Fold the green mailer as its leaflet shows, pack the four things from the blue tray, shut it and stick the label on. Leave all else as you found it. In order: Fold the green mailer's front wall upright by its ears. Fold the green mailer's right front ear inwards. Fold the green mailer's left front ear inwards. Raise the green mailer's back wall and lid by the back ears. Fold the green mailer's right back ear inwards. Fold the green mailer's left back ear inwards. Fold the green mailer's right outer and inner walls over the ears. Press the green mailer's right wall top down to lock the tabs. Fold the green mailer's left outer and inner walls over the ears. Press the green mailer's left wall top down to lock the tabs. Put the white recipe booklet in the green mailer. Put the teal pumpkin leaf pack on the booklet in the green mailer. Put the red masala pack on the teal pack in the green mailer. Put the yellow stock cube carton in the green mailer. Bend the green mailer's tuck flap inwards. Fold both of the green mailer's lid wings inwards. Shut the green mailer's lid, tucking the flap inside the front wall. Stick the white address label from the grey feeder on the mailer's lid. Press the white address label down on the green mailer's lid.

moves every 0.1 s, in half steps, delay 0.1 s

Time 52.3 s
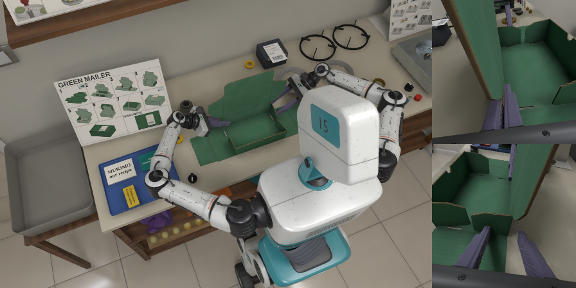C561 R555815468426560471464500593055e659760436 L508815452579553531536500407003e447763358

R458500495496500514460 L500500500
R477500499498500507465
hold
hold
hold
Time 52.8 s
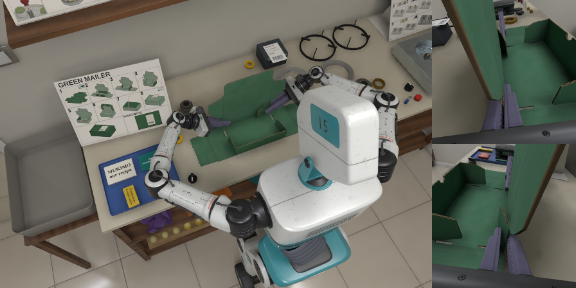C561 R548815467421553469463500593007e655764437 L508815452579553531537500407003e447763358

R501502502500502500500
hold
hold
hold
hold
L500500500500500500521
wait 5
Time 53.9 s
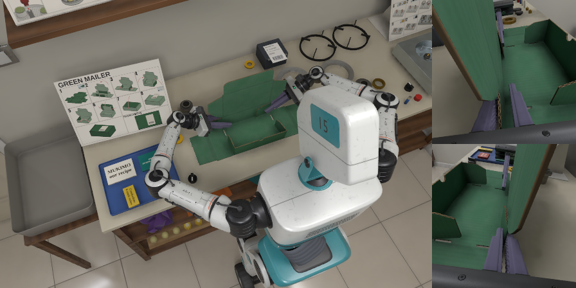C561 R549815467421553469464500593006e655764437 L508815452579553530536500407024e447763358

L491498497499500504503
L460490486494500515500
L431480477491500524506
L420476474491500524500
L420474476491500522512e488454483
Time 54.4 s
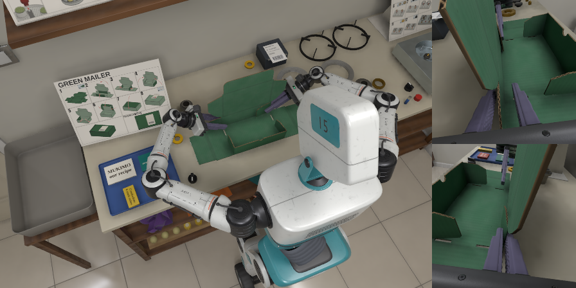C561 R549815467421553469464500593006e655764437 L500812449573562529536500407033e445758356

L422470482493500517500e492462488
L423470492496500512511e497472497
L425478510497500509500
L438488529496500508500
L467510551
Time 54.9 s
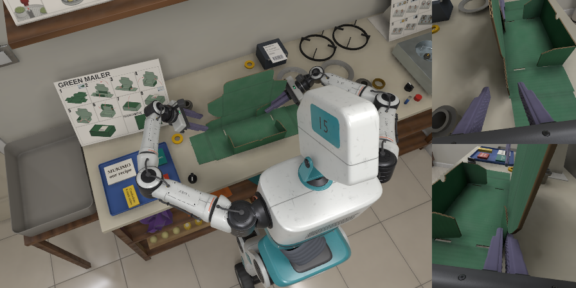C561 R549815467421553469464500593006e655764437 L478805446563573526537501407056e443749354

L498532556
L532548533
L551548506
L542530480
L528510465
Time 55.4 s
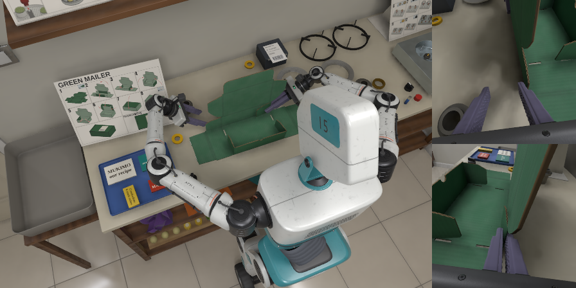C561 R549815467421553469464500593006e655764437 L478812455562574524536500407056e449753365

L527500461
L533500466499502498500
L540500474502502493500
L545502483504500488500
L548502492505500484500
